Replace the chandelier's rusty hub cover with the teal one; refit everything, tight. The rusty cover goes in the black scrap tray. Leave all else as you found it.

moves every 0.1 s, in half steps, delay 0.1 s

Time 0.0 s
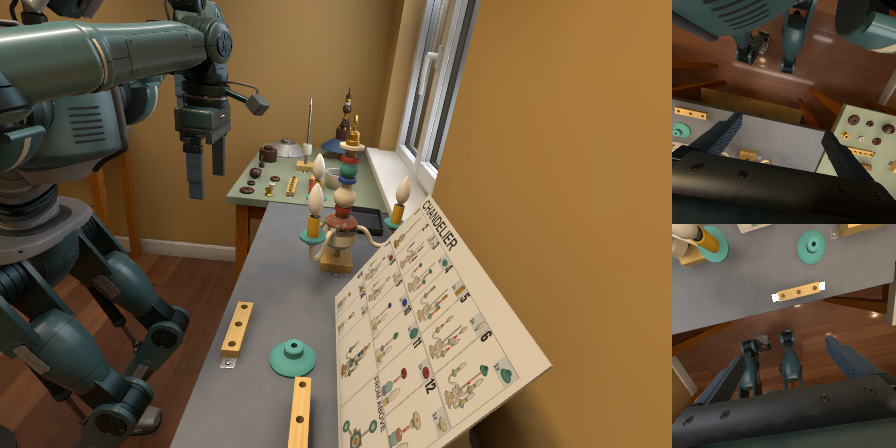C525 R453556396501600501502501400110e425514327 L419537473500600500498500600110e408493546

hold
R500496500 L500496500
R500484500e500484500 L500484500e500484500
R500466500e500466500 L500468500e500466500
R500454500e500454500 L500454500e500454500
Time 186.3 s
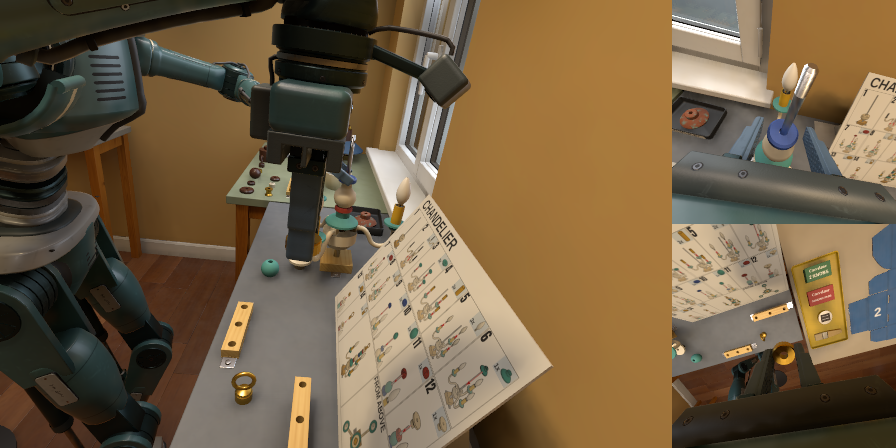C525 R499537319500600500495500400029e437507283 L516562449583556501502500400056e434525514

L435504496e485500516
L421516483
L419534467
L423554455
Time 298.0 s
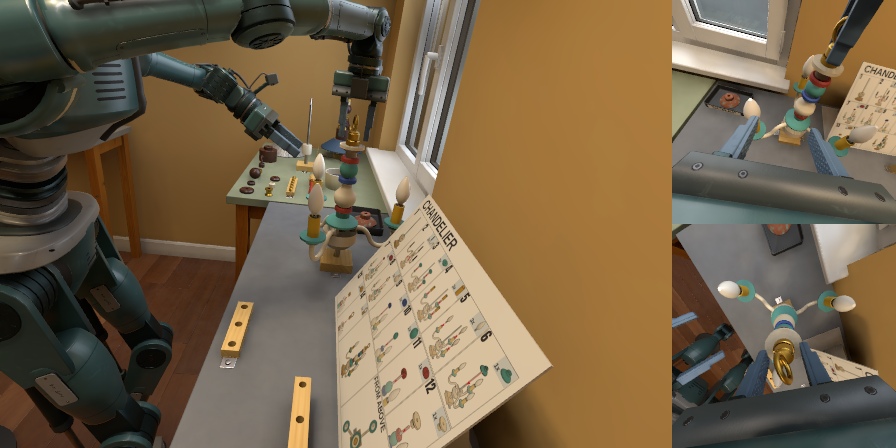C525 R515539450500600500599500484046e473489387 L485553462583556501502500400069e412529531

hold
R500500500500494500500
R500500500500458500500
R500500500500418500500
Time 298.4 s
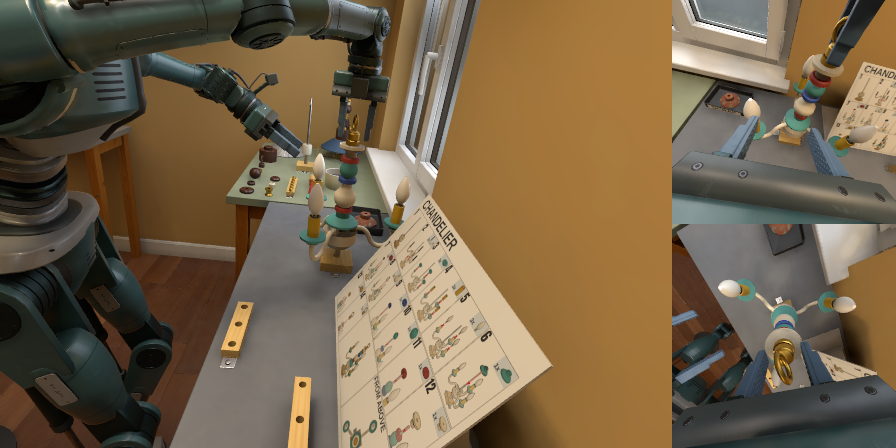C525 R515539450500600500600500497046e473489387 L485553462583556501502500400069e412529531

R500500500500398500500
R500500500500394500500
R500500500501394502500
R500500500501396502500
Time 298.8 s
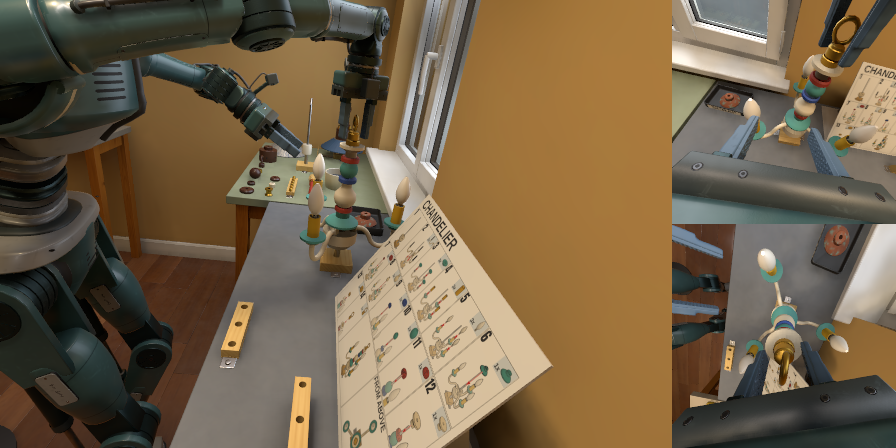C525 R515539450500600500575500566046e474490387 L485553462583556501502500400069e412529531

R500500500500394500500
R500500500500394500500
R500500500500394500500
R500500500500396500500
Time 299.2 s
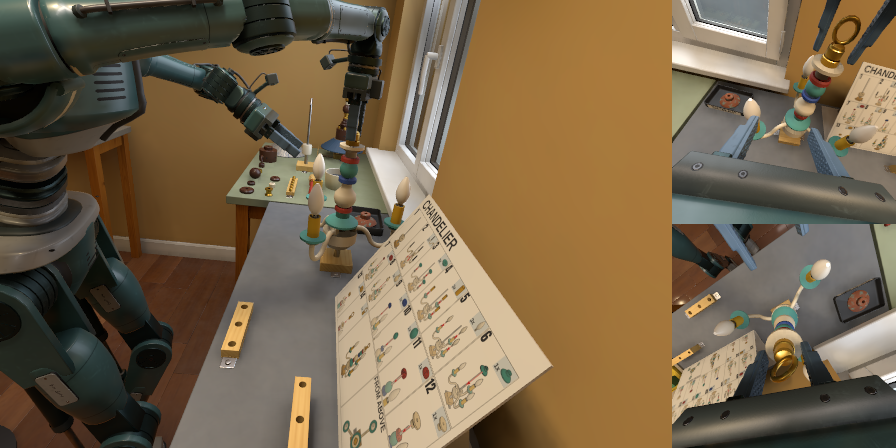C525 R515539450500600500507500600046e474491387 L485553462583556501502500400069e412529531

R500500500500396500500
R500500500501402502500
R500502500500436500500
R502500499500476500500
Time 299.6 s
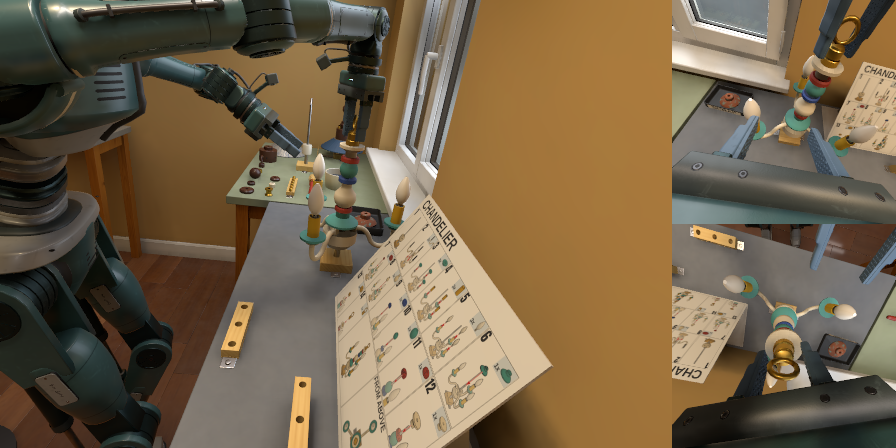C525 R515539450500600500446500584046e475492386 L485553462583556501502500400069e412529531

hold
hold
R498500501500500500460
R500500500500500500460
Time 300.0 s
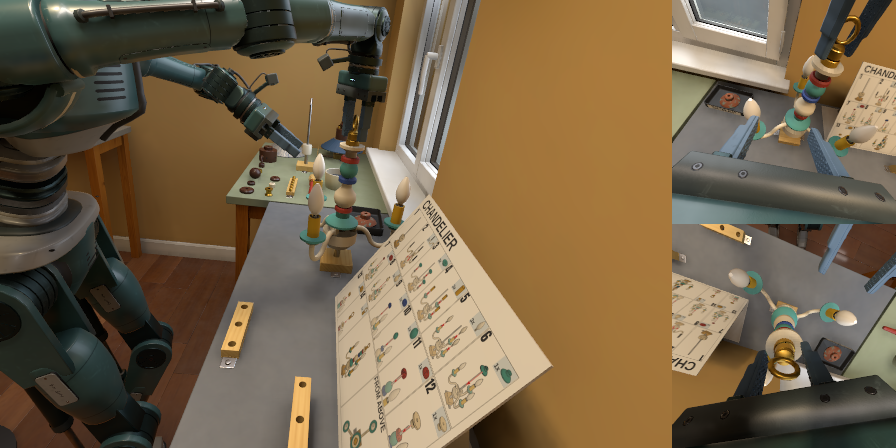C525 R515539450500600500444500583041e475492386 L485553462583556501502500400069e412529531

R500500500500500500460
hold
R500500500500506500500
R500500500500534500500
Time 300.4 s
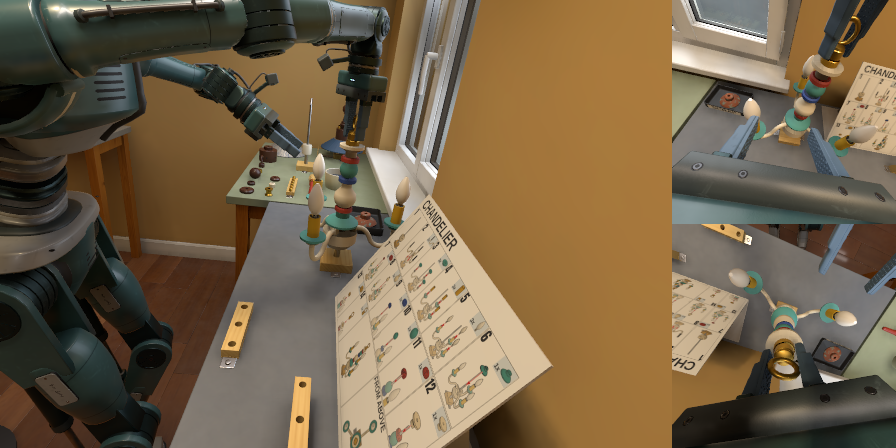C525 R515539450500600500444500583032e475492386 L485553462583556501502500400069e412529531

R501500502500560500500
R501500502500552500500e495492504
hold
hold
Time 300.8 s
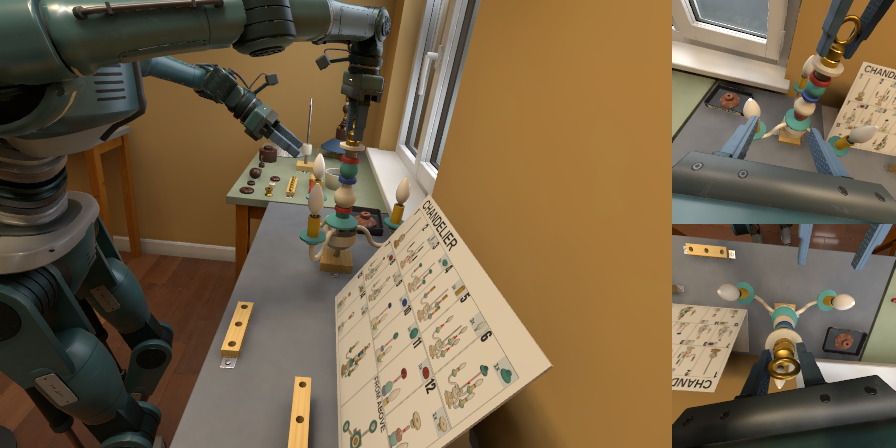C525 R515539450500600500469500595034e474491387 L485553462583556501502500400069e412530531

hold
R500500500500504500535
hold
hold
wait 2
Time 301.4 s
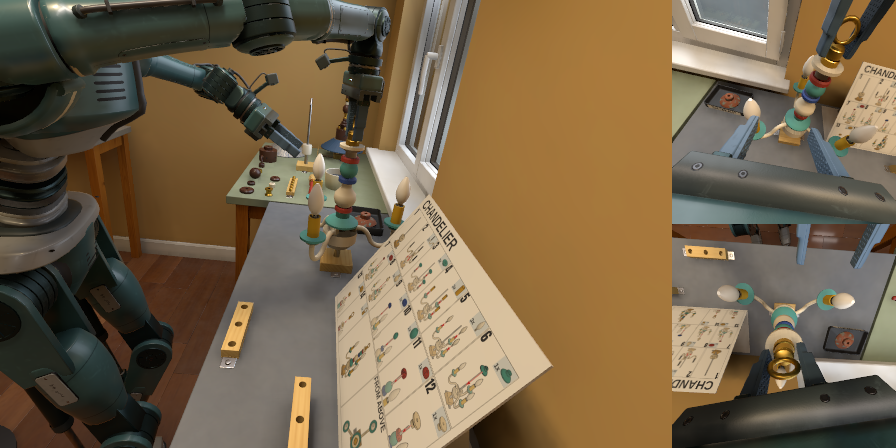C525 R515539450500600500470500595044e474491387 L485553462583556501502500400069e412530531

hold
hold
hold
hold
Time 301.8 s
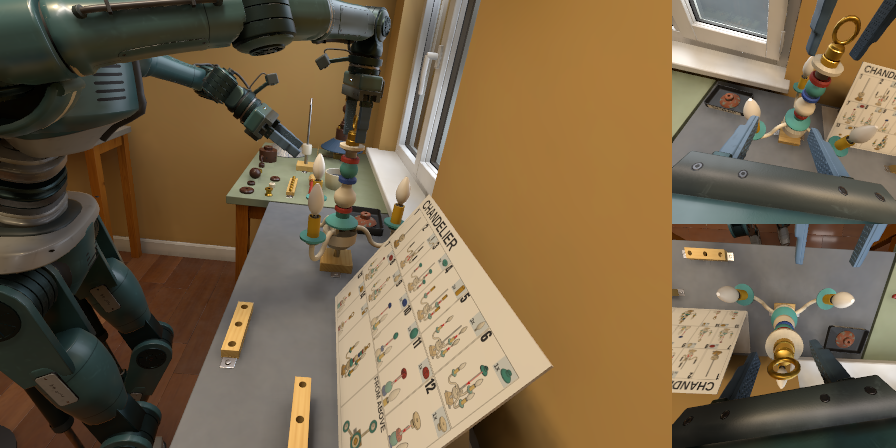C525 R515539450500600500471500596069e474491387 L485553462583556501502500400069e412530531

hold
R500494500
R500482500
R500462500
R498440501
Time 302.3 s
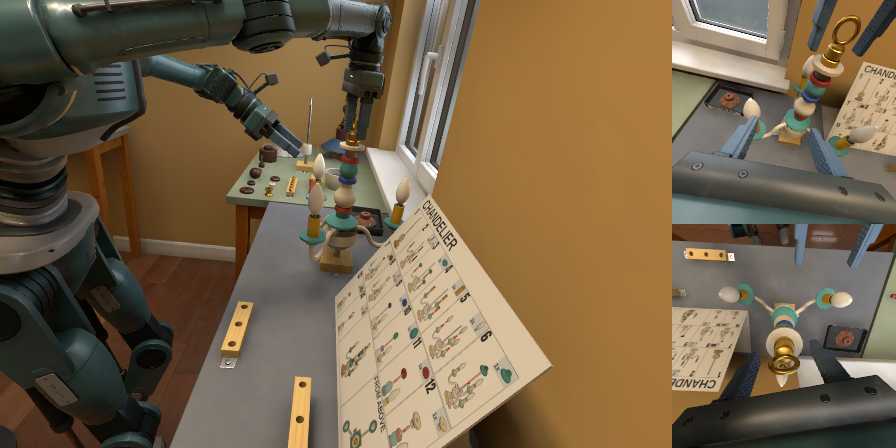C525 R515535450500600500471499596069e473489388 L485553462583556501502500400069e412530531

R497426500
R495420496
R485434486
R472456471
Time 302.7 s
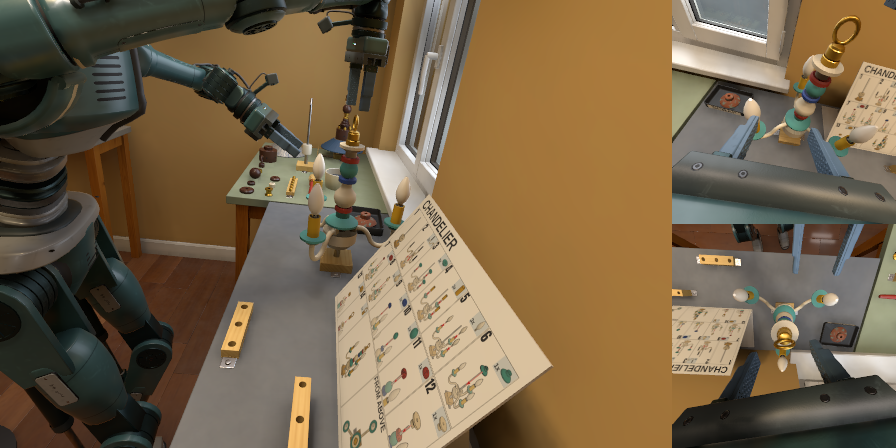C525 R513520449500600500471500596069e469483390 L485553462583556501502500400069e412530531

R461472457
R450480445
R436486436
R427490427
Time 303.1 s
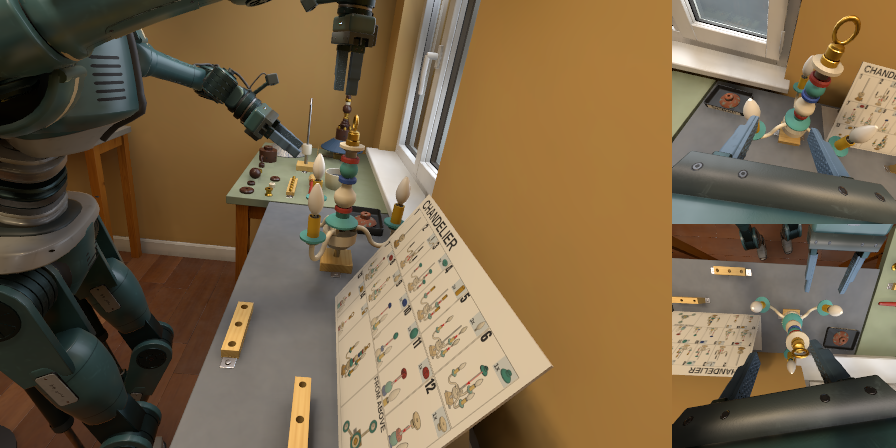C525 R503515438500600500471500596069e474476369 L485553462583556501501500400069e412530531

R423490422
R426492425
R432492433
R445494448
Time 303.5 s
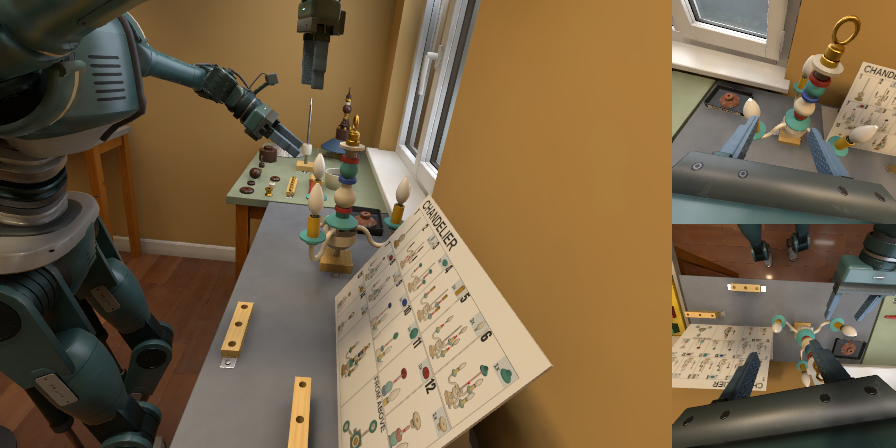C525 R487513422501600501471500596069e474473349 L485553462583556501501500400069e412530531

R464496464
R481498481
hold
hold
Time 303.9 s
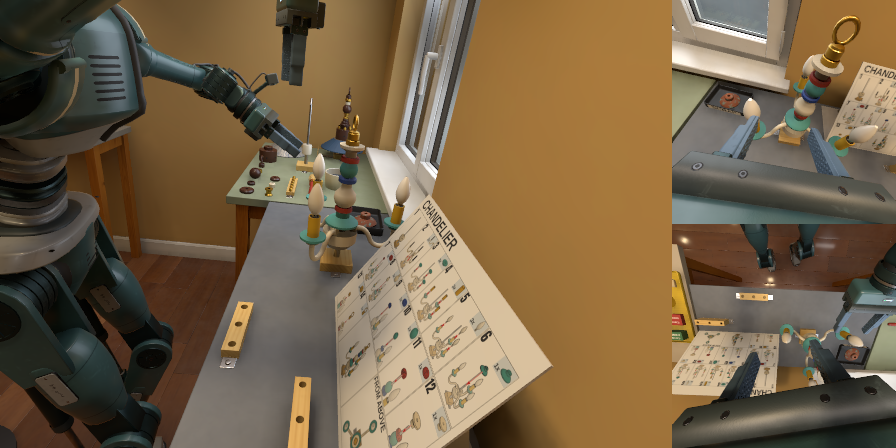C525 R482512417500600500471500596069e473472343 L485553462583556501502500400069e412530531

hold
hold
R500500500
hold
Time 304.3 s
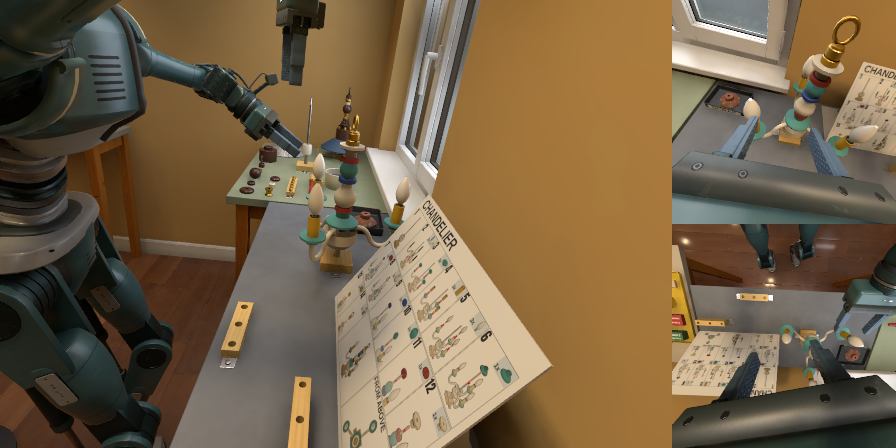C525 R482512417500600500471500596069e473472343 L485553462583556501502500400069e412530531

hold
hold
hold
hold
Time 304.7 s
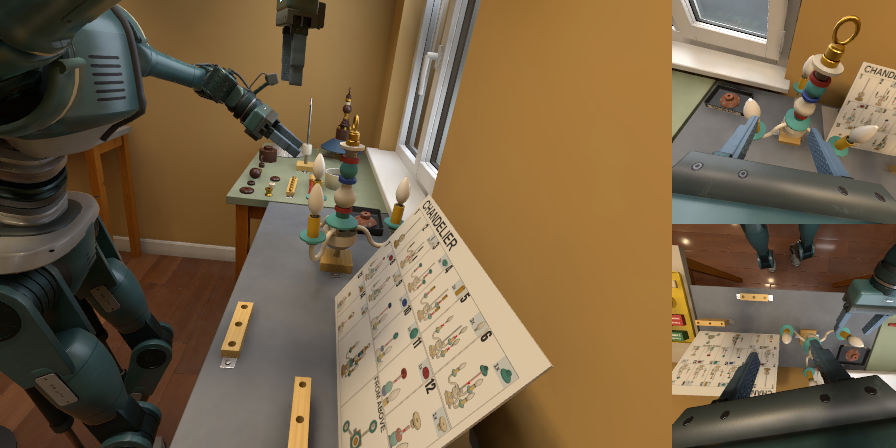C525 R482512417500600500471500596069e473472343 L485553462583556501502500400069e412530531

done
